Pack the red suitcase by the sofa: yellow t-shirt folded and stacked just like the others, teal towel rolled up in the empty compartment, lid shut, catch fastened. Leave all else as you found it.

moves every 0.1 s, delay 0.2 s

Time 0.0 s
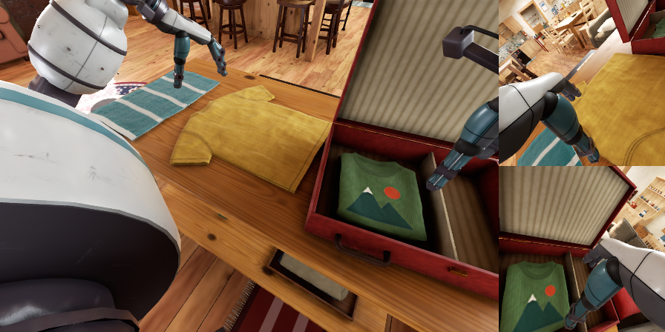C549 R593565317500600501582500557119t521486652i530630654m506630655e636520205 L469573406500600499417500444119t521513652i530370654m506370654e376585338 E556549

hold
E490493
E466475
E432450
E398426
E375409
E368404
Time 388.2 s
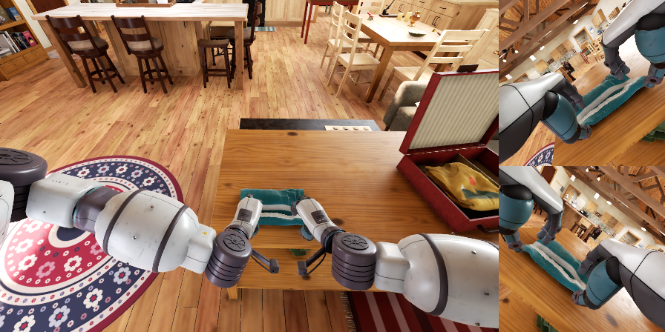C545 R545649344497593538482462591040t521527653i530588655m506589654e661584266 L507650344504593538481538409041t521472653i530411654m506411654e391574317 E500545

hold
R500499503499500500500t500503500i500497500m500497500 L501499504t500497500i500503500m500503500
R500498507498500500500t500506499m500499500 L501498508499500500500t500496500i500501500m500501500
R500497512497500500500t500502500i500499500e499493509 L502497513497500499500t501489498i500506499m500503499
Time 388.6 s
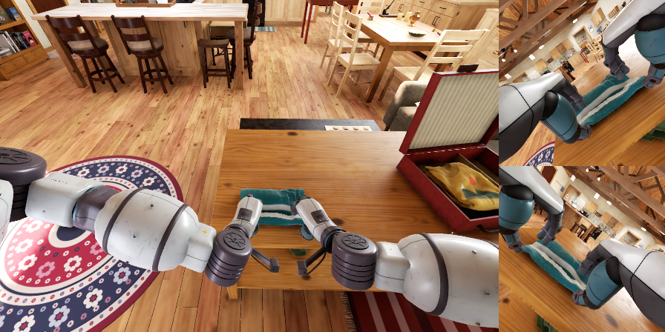C545 R545649344497593538482462591040t521527653i530588655m506589654e661584266 L507650344503593537481537409041t521472653i530411654m506411654e391574317 E500545

R500497516496500501500t500502500i500499500m500499500 L502497515496500499500t500499500i500502500m500502500
R499496520495500501500t501507499i500495499m500497500 L502497519495501499500t500496499i500503500
R500498521495500501500t501500500i500499500m500499500 L502498521495501500500t499504501i500499501m500499501e499487504
R500498522495499501500t500498500m500499500 L502497523494500499500m500500501e500485505
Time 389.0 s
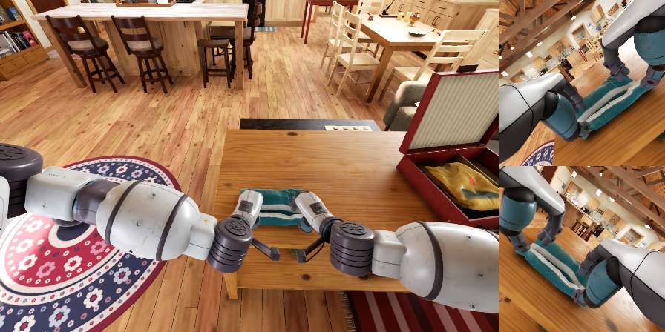C545 R545649349496594534482466592035t521531653i530586655m506587654e660582269 L508650349504594534481534408031t522466652i530416654m506414654e391572318 E500545

R501499523494499501500 L502498522494500499500e500487504
R500499523494500501500 L501499522494500499500m500501500e499489502
R500500523494500500500 L500500522495500500500t500501500e500490503
R500503522495500500500 L499504521495500500500e501492503
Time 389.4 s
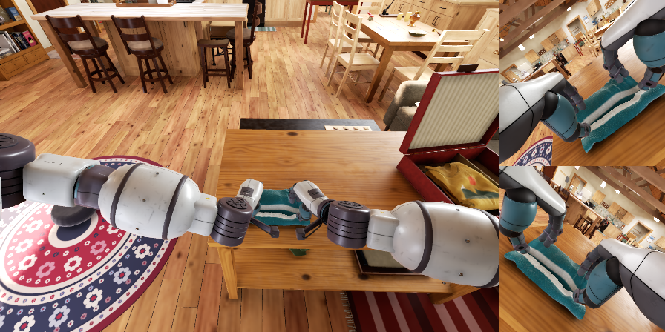C545 R545648358495596526481474595034t522531653i530585655m506585654e658580274 L509649358505596526481526405034t521468653i530415655m506414655e390567319 E500545

R500506521495500500500 L500506519495500500500e502494503
R500507518496500500500 L500507517495500499500e502496502
R500507515496500500500 L501507514496500499500
R501506510497500500500 L500506509497500500500
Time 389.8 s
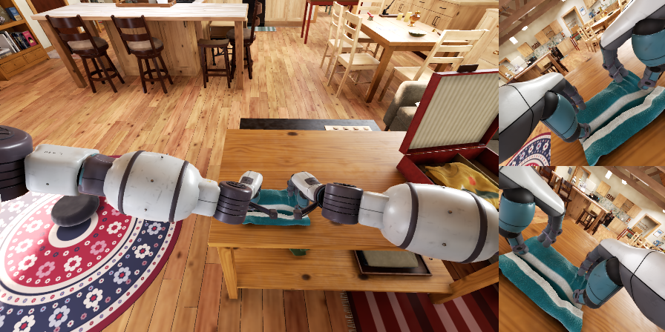C545 R545650367495598518481481596034t522531653i530585655m506585654e655579281 L509651367505598518481519404034t521469653i530415655m506415655e391563321 E500545

R500503507 L500503506
R500502503
R500501501500500500500 L500501501
hold
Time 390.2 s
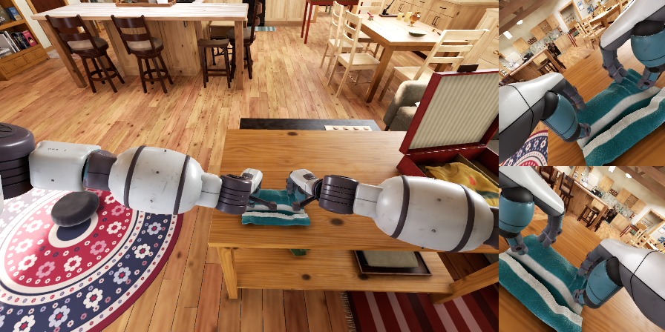C545 R545652370495599515481484597034t522531653i530585655m506585654e654579282 L509653369505599515481516403034t521469653i530415655m506415655e392563321 E500545

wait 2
R500502499t500503500i500498500m500498500 L500502500t500499500i500502500
R500503499t500505499i500497499 L500503501t501495499i500504499m500502499
R500505498t500501500i500499500m500499500 L500505501t500499500i500502500m500502500
R500506499t500502500i500498500m500499500 L500506501t500498500i500502500m500501500
R500509498t500507498i500495499m500498499 L500508501t500494499i500505499m500502500
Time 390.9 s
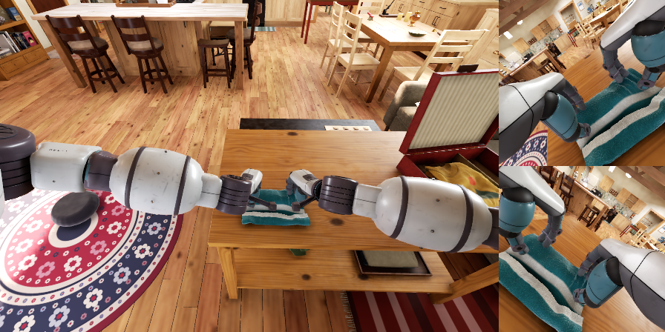C545 R545653370495599515481484597029t522534653i530583654m506584654e654579283 L509654370505599515481516403030t522467653i530417654m506416654e392564321 E500545

R500509499t499500500i500499500m500499500 L500509501t500501500i500501500m500501500
R500510499t500498500i500501500 L500509501499500500500t500501500i500498500
R500509500499500500500i500503501 L500510501t500503501e502502501
R500509500t500498501 L499509501499500500500i500498500
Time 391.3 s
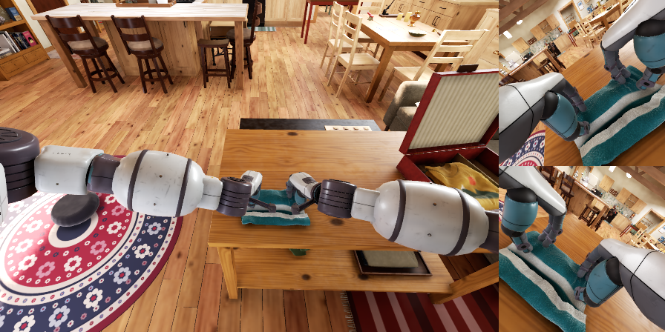C545 R545656369495599515481484597024t521536652i530580654m506582654e653581282 L509657370505599515481516403026t522465653i530420654m506417654e393566321 E500545

R500507501499500500500e499499503 L500508501499500500500
R500506500499500500500 L500506500
R500505500 L500506500499500500500m500499501
R500505500 L499505500
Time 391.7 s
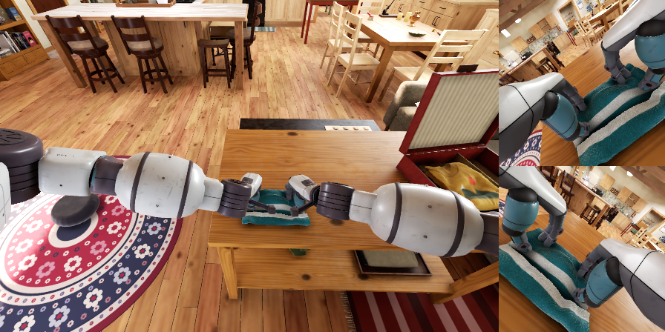C545 R545658369495599514481485597029t521533653i530582654m506583654e653581283 L509659370505599514481515403029t521467653i530418654m506418654e394566322 E500545

Ri500501500m500500501 Li500499501
Lm500498501
hold
Ri500502501 Lm499498501
R500504500500500500500t500504500i500498500m500497500 L499504500500500500500t500496500i500504500m500503501
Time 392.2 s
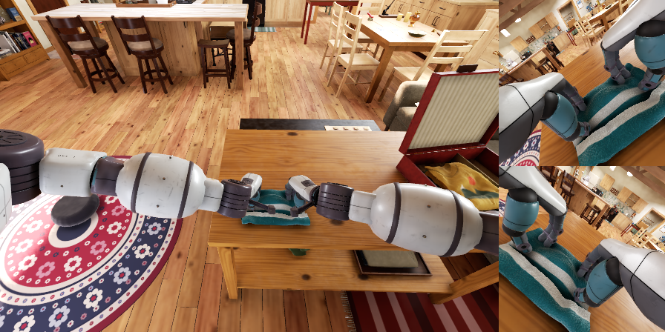C545 R545659370495599514481485597029t521533653i530582654m506582654e653581283 L509660370505599514481515403029t521467653i530418655m506418654e394567322 E500545

R500504498503500500500t500506500i500496500m500495500 L499504499503500500500t500495500i500506500m500504501
R500504497504500500500i500495500 L499504497505500500500t500495500i500506500m500505500
R500504496504500500500t500505500m500495500 L500504496504500500500t500495500i500507500m500505500
R500503496503500500500t500505500i500495500m500501500 L500504497503500500500t500495500i500508499m500505500
R500504496503500500500t500505500i500494500 L500504497503500500500t500495500i500508499m500505500
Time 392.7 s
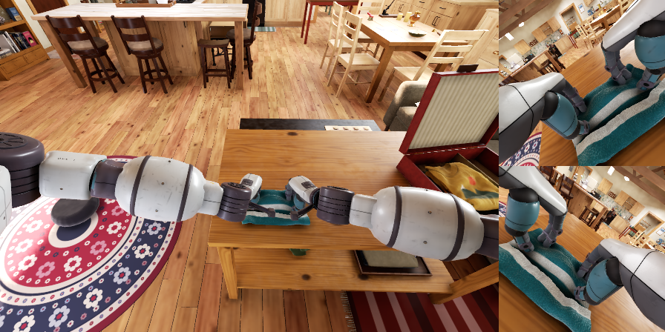C545 R545659369495598519481480596021t521538653i530579655m506580654e653583281 L509660370506598519481520404020t522462653i530422655m506421655e393569320 E500545

R501504497503500500500t500505500i500494500 L499504497503500500500t500495500i500508500m500506500
R501504497503501500500t500505500i500493499 L499503497504500500500t500495500i500506500m500506500e501503499
R500503497503500500500t500505500i500492499 L500503498504500500500t500495500i500507500m500506500e502502500
R500503498503500500500t500505500i500496499 L500503498503500501500t500494499i500509498m500507499e502503500
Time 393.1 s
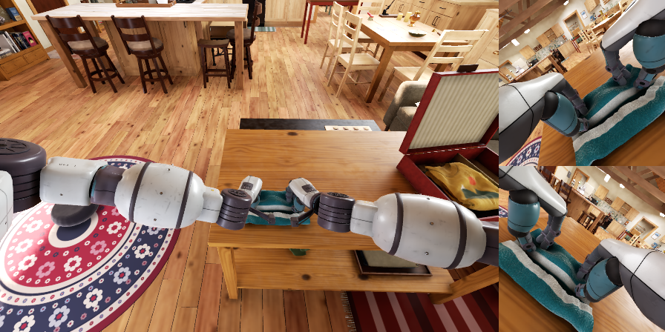C545 R545659368495597524481475595014t522544654i530576656m506581654e654584279 L509660369506597524481524405009t522457654i530430656m506426655e393571320 E500545

Rt500506499i500498499 Lt500493499m500507499
Rt500506499 Lt500493499m500507499
R500503500 L500502501500500500500t500498499i500503499m500506499
Rt500504500 Lm500507499
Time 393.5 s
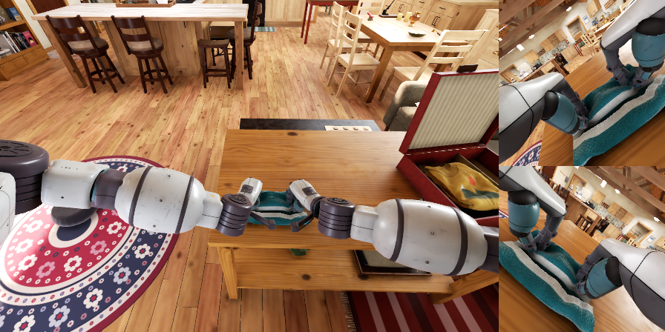C545 R545659368495596528482472594009t522548654i530574655m506582654e654585278 L509660368505596527480528406001t522454654i530435655m506432655e393571320 E500545

Rt500505500 Lt501485495i499510496m501505497
Rt500502499 Lt503472490i499518493m501508495
Rt501514495i499489497m500495499 Lt504462484i498524489m501511493
Rt503526488i499481493m500490497 Lt504465484
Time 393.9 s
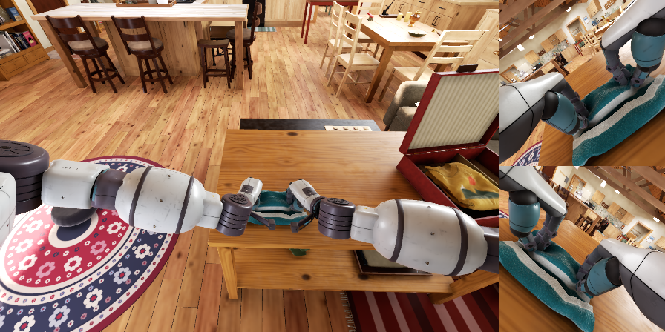C545 R545659368495596528481471594006t522551654i530574655m506582655e654586278 L509660369505596528480528406000t522451653i530440654m506434655e393571320 E500545

Rt504535483i499475489m501487495
Ri499476490 Lt505466484m501513493
hold
Ri500475490m500494498
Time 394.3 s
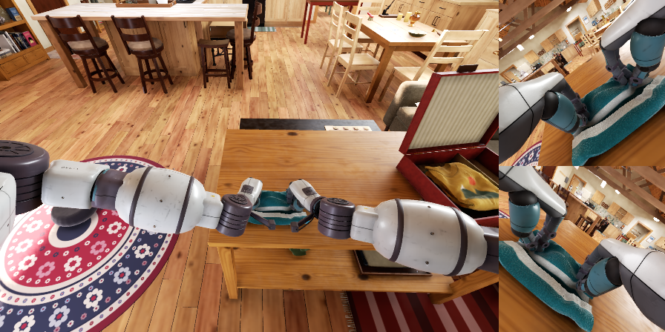C545 R544659368494596528481471594001t521553653i528574655m506575652e654586278 L509660368505596528480528406000t521450653i531440654m505435655e393571320 E500545

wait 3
R500502502t504532484i499476490 L499501501t505467485i497519490m502512494
R500501503t502515493i500489495m500504500 L499500501t503484493i499504497m502499498
R500499503t500481501i500515500m500519502 L499498501t501517501i501476503m501481501
R501498501t501463502i501528501m500526503 L500497500499500500500t501536501i501458502m501458500
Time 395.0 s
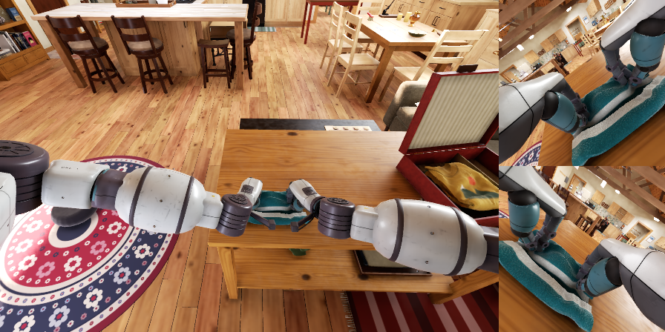C545 R544659368495596528481472594001t521553653i529574655m506575652e654585278 L509660369505596528480528406000t521450653i531440654m505434655e393571320 E500545

R500496501498500500500t500452501i500537500m500531502 L500496501498500500500t502541502i499453500m500461500
R500495501496500500500t499466499i500532498m500526499 L500495501497500500500t500532500i498471498m500475499
R500495501t499475497i500515498m500513499 L500495501t500523498i498486498m500488499
R500496501t499486498i500501500m500502500 L500496500t499516498m500497500
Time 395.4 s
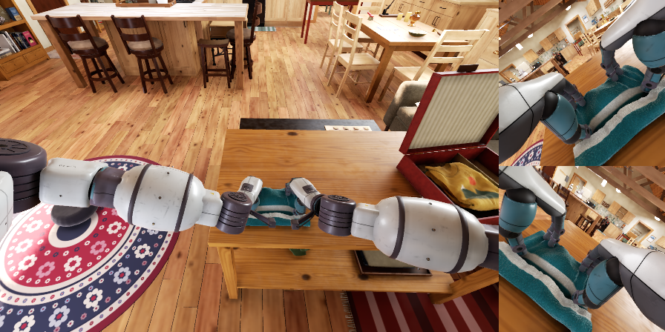C545 R545657368495596526481473595066t522518654i530604655m506604655e654585278 L509658369505596526480527406064t522481654i531397656m506396655e393570320 E500545

R500495501t500494500i500495501m500496501 L500495501t499508499i500499500
R500495501501500500500t500503501 L500495501t500498500
R500496501t500506501 Lt500494501
L500499500
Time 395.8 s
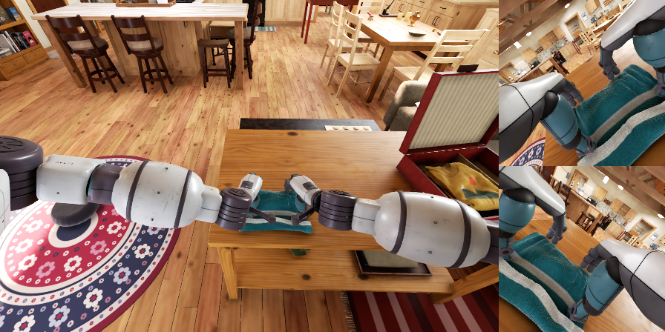C545 R545655369495597525481475595088t521501653i530610655m506610655e654583279 L509656369505597525480525405088t521499653i530390654m506390654e392569320 E500545

R500499501 L500499501
R500499502 L500499503
R500499503t500501500 L500499503
R500500504 L500499503501500500500
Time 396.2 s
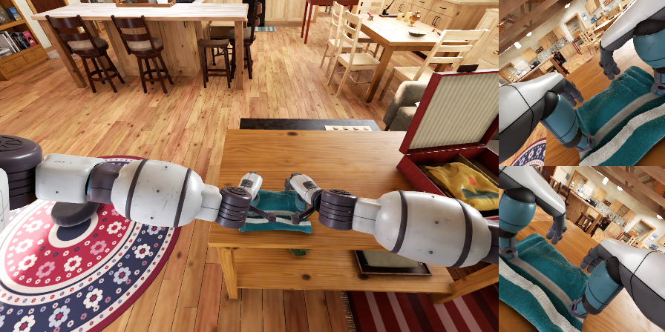C545 R545655369495597525481474595083t521506653i530609655m506609655e654583279 L509656369505597525480525405083t521493653i530390654m506390654e392568320 E500545

R501499504 L500499503e501497501
R501499503501500500500 L499500503e501497502
R500499503e500497503 L500499504
R500501502e499498503 L500500503
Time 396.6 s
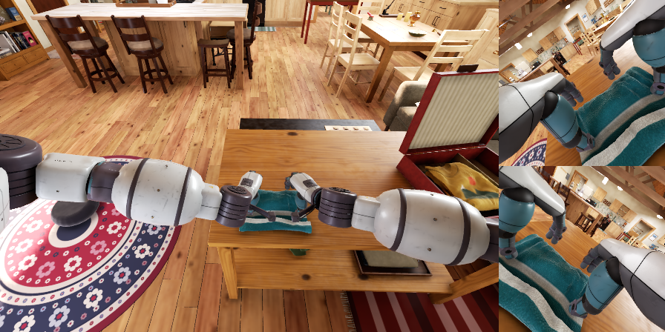C545 R545654370495597525481474595082t521507653i530609655m506609655e654583280 L509655370505597526480526405083t521493653i530390654m506390654e392568320 E500545

R500498505499500500500 L500498504499500500500
R500501503497500500500 L499500503498500500500
R500500504 L499501503497500500500
R501500504498500500500 L500500504
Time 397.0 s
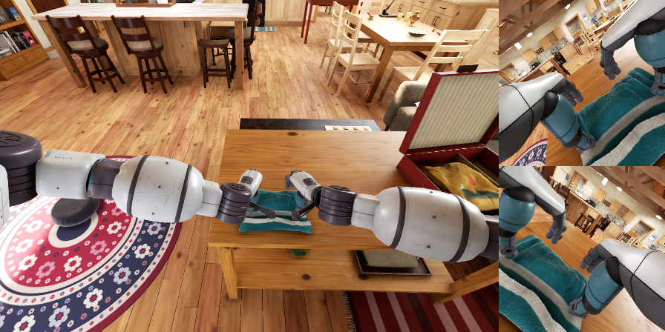C545 R545654372495597525481475595082t521507653i530609655m506609655e654582281 L509655372505597525480525405083t521493653i530390654m506390654e393567321 E500545

R501500504498500500500 L500500504498500500500
R500500504498500500500 L500500504498500500500
R500500504498500500500 L500500505498500500500
R500500504498500500500 L500500504498500500500
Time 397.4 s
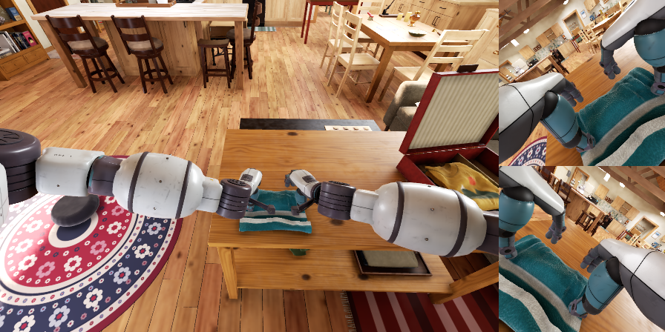C545 R545654373495597522481478596082t521507653i530609655m506609655e653581282 L509655373505598521480522404083t521493653i530390654m506390654e393565321 E500545

R500500503498500500500 L500500504
R500500503 L500500503498500500500
R500500502499500500500 L500500502
hold
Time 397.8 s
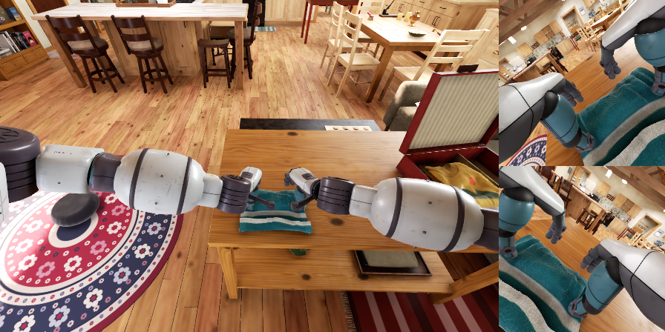C545 R545654375495598519481480596082t521507653i530609655m506609655e652580284 L509655375505598519480520404083t521493653i530390654m506390654e393565321 E500545

hold
hold
R500501500498500500500t500496500i500503500m500504500 L500501500498500500500t500504500i500496500m500496500
R500503500495500500500i500504500 L500503500496500500500
R500505500492500500500 L500505501493500500500i500497500m500497500
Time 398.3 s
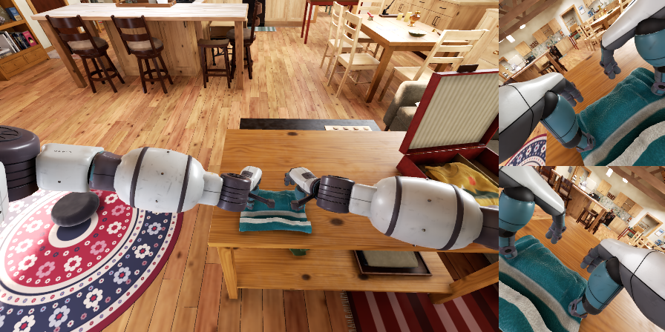C545 R545654375495598519481481596082t521507653i530609655m506609655e652580284 L509655375505598518480519404083t521493653i530390654m506390654e393564321 E500545

R500507500491500500500 L500507501491500500500e503492504
R500509500491500500500 L500508501491500499500e504493504
R501510500493500500500 L500510500492500500500
R501509500495500500500 L500509500494500500500
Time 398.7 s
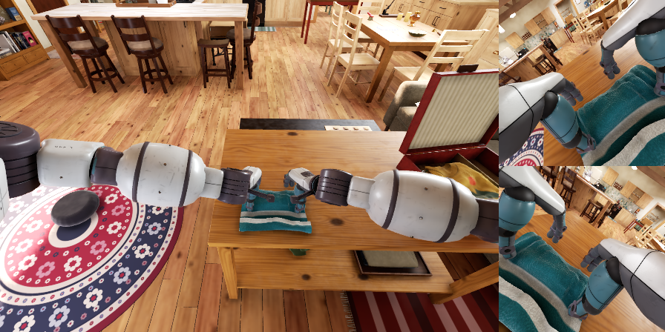C545 R545656374495600508481491598089t521503653i530613655m506613655e651579286 L509657375505600508480509402090t521497653i530387655m505387655e394563322 E500545

R500507500496500500500 L501507500496500500500
R500505500497500500500 L500505500497500500500
R500504500498500500500 L500504500498500500500
L499502500
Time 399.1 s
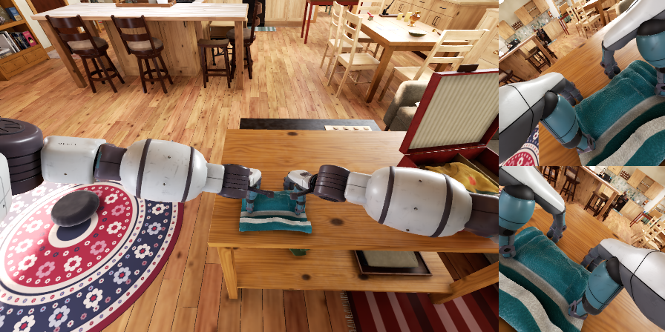C545 R545660374495600501481499598089t521503653i530613655m506613655e650579288 L509661374505600500480501402090t521497653i530387655m505387655e395562323 E500545

hold
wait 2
Rt500504500i500497500m500497500 Lt500497500i500504500m500503500
Rt500508500i500494500m500493500 Lt500493500i500507500m500507500
Rt500511500i500491500m500490500 Lt500490500i500510500m500510500
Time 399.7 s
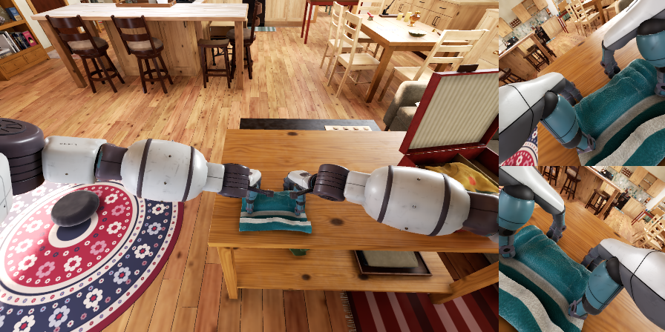C545 R545660374495600500481499598089t521503653i530613655m506613655e649579289 L509661374505600499480500402090t521497653i530387655m505387655e395562323 E500545

Rt500512500i500489500m500489500 Lt500488500i500511500m500511500
Rt500511500i500489500m500489500 Lt500489500i500511500m500511500
Rt500511500i500489500m500489500 Lt500490500i500511500m500511500
Rt500510500i500489500m500489500 Lt500490500i500511500m500511500
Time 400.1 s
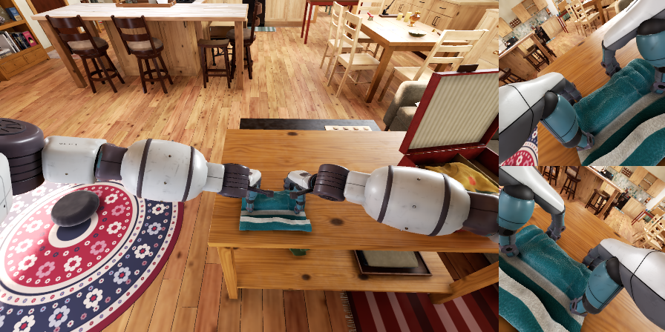C545 R545660374495600500481500598071t521512653i530604655m506603655e649579289 L509661374505600499480500402072t521489653i530397655m506396655e395562323 E500545

Rt500509500i500489500m500489500 Lt500491500i500512500m500511500
Rt500509500i500489500m500494500 Lt500490500i500506500m500506500
Rt500510500i500494500m500494500 Lt500490500i500505500m500505500
Rt501504499i500496499m500497499 Lt500496499i500504499m500503499
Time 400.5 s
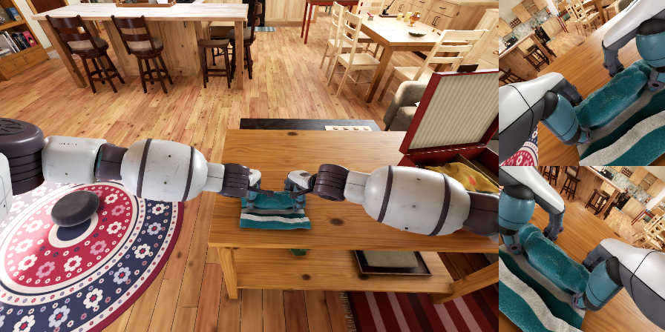C545 R545660374495600500481500598044t521524653i530589655m506588655e649579289 L509661374505600499480500402045t521477653i530413655m506412655e395562323 E500545

Rt502517496i500487497m500491498 Lt501483496i500514497m500508498
Rt503528492i500479494m500487496 Lt503471491i499522494m501513496
Rt502525493i500483495m500489497 Lt503472492
Rt501513496i500491497m500493498 Lt501483495m500508498
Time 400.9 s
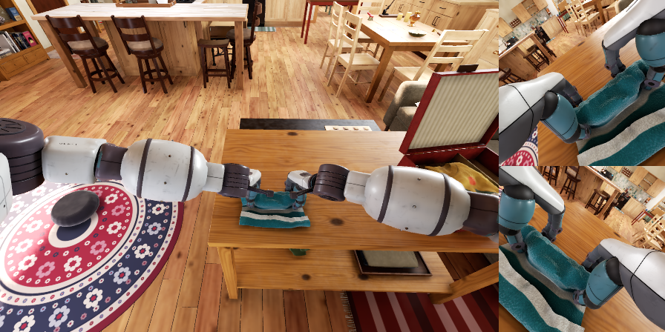C545 R545660374495600500481499598024t522535652i530578653m506581654e649579289 L509661374505600499480500402026t522466652i530421653m506418653e395562323 E500545

Rt500505499i500494499m500497500 Lt500491498i500508498m500504500
Rt500500501i500497500m500498501 Lt500496500i500505500m500503501
Rt499498501i500498500 Lt500499500i500504500
Rt499498501i500498500 Lt500500501i500504500
Rt499498501m500498500 Lt499500500i500503500m500502500
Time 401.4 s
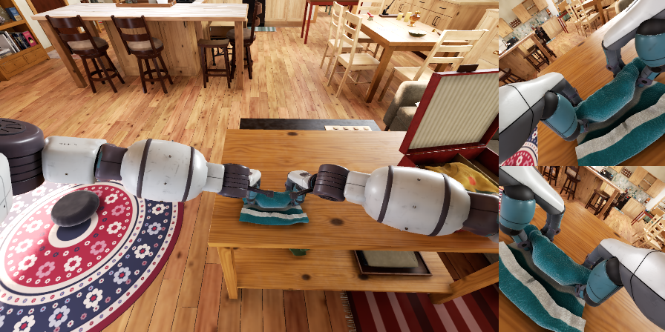C545 R545660374495600500481499598013t523541651i530574653m506575654e649579289 L509661374505600500480501402016t522461651i529426653m506424654e395562323 E500545

Rt499498501i500499500m500499500 Lt499500500i500502500
Rt499498501i500500501 Lt499500500
Li500501500
Lt499500500m500501500
hold
Lt499500500i500501500
hold
Rt500499501
Rt500499500
hold
Rm500499501
hold
Rm500499500
hold
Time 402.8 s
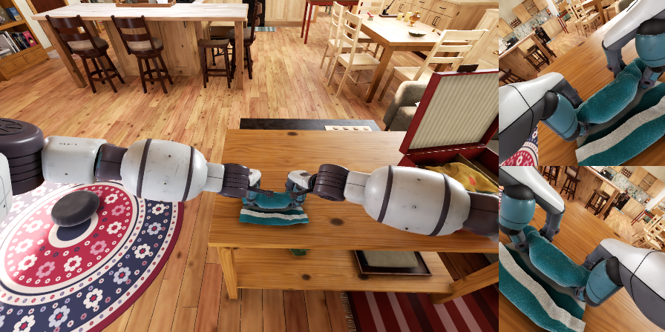C545 R545660374495600500481499598017t522536653i530574655m506574654e649579289 L509661374505600500480501402020t522465653i529426655m506425654e395562323 E500545

hold
Rt500504500i500497500m500498500 Lt500496500i500502500m500502500
Rt500508498i500494498m500497499 Lt500492498i500505498m500503499
Rt501513497i500491497m500495498 Lt501486497i500509497m500505498
Rt501513497i499491497m500495498 Lt501486497i500509497m500506498
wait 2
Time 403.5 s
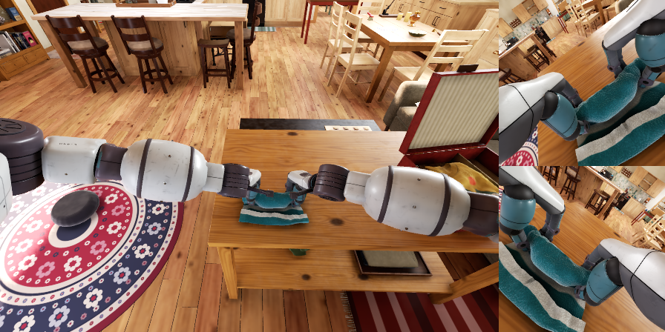C545 R545660374495600500481499598011t522540652i530571654m506572654e649579289 L509661374505600500480501402014t522461652i530427654m506426654e395562323 E500545

Rt501511497m500495498 Lt500489497i500509497
Lt500488497m500505498
R500499500i500492497 L500500500
R500498500 L500498500
R500496500 L500496500i500510497
R500494500 L500494500
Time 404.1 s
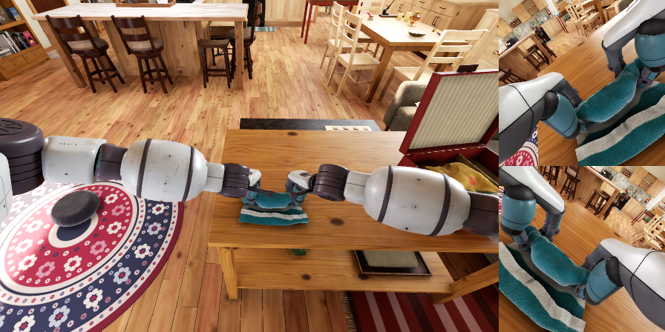C545 R545660374495600500481499598010t522541652i529571654m506572654e649579289 L509661374505600499480501402013t523461653i530427654m505427654e395562323 E500545

R500492499 L500492499
R500491499e502492502 L500491499i499510497
R500490499e502492502 L500490499
R500488500 L500489499m501505499e499490501
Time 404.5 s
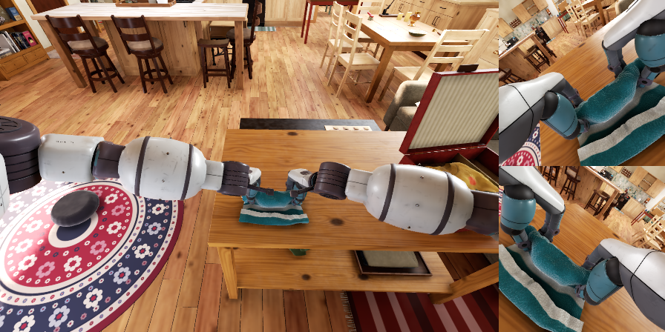C545 R545657373495600500481499598010t522541652i529571654m506572654e650577289 L508658374505600500480501402013t523461653i530428654m505427654e394561323 E500545

R500489498499500500500 L500488498
R500488499 L501489498t500487497
R500491498 L501491499i500510497m500505498
R500493499 L500493500
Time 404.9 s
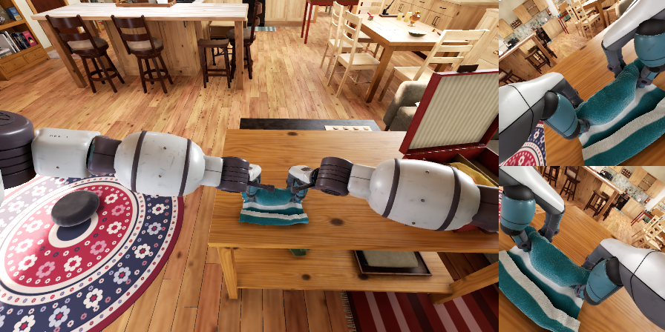C545 R545653373495600499481500598010t522541652i529571654m506572654e651575289 L509654373505600500480501402013t522461653i530428655m506428655e394558323 E500545

R501496500 L499495500i500511497m500506498
Lt500486496
L500500500
Lt500487497
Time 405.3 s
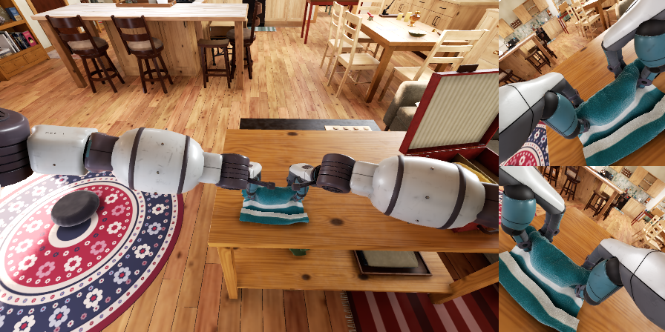C545 R545651373495600499481500598010t522541652i529571654m506572654e651574289 L509651373505600500480501402012t522461653i530429655m506429655e393556323 E500545

Lt500488497i499509497
R499499500 L500500500t500490497i499508497
R499496500 L500496500t500490498
R500491500 L500491500t500491498i500507498m500504499
R501485501 L500485500
R500481501 L500481500e498486501
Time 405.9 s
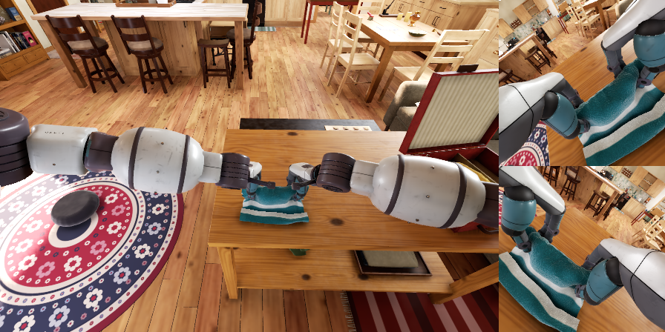C545 R545649373495600499481500598010t522541652i529571654m506572654e652573289 L509650373505600500481501402013t522462654i530429655m506429655e393556323 E500545

R499477501 L500477501t499491498e498483501
R500475500 L500475501t499492498i499506498e496483500
R500474501 L500474501t499493498m501503498e497484500
R500474501 L500473501t499494499i499505499m501503499e497484500
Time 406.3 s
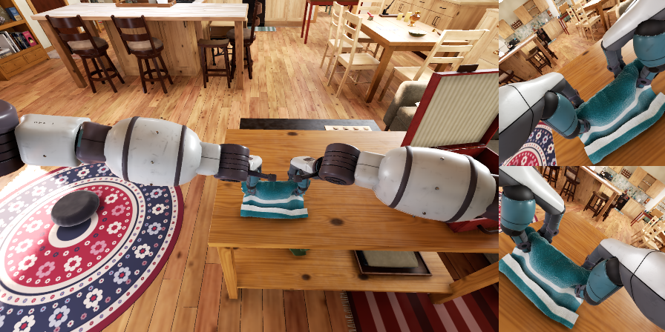C545 R545641373495600499481500598010t522541652i529571654m506572654e652570289 L509642374505600500481501402013t522463654i530429655m505429655e392550323 E500545

R500473501 L500473501e498484500
R500474501 L500474501e498484499
R500474502 L501474501e498484499
R500474501 L501474501e498484499
